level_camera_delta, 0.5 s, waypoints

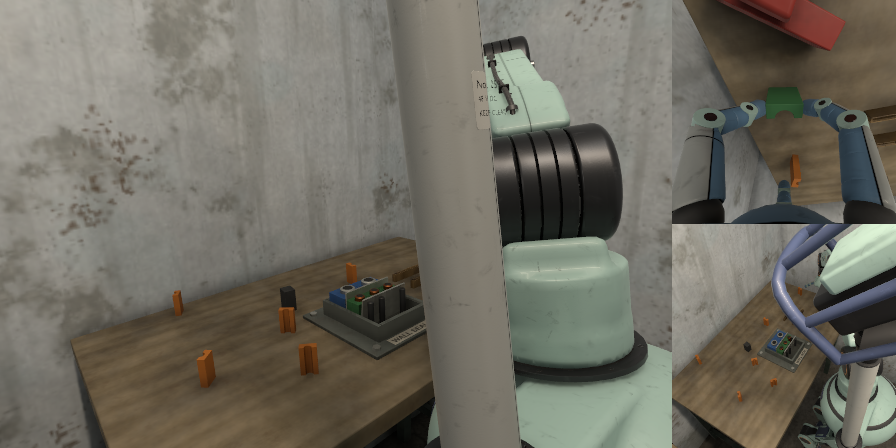R 389 342 1041, -1 100 0, -100 -1 6, 97, tips 0 -29 146, 25 15 148, -97 56 127. Base. Camera 397, -1 24 97, 100 6 0

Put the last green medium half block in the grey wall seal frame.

R485423488499499499485t500505498i494492497m500500500
